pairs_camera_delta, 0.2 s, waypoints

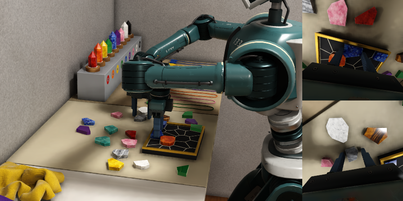R -34 52 1822, -4 94 35, 92 17 -36, 50. L 25 101 1644, -2 94 35, 19 -34 92, 54. Base. Camera 715, 3 -94 -35

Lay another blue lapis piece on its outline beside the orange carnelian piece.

R: position x=+0 y=+2 z=+1 rotation rx=+0.0 ry=-0.1 rz=+0.0 grip=-18 | L: position x=+0 y=+1 z=+0 grip=+15
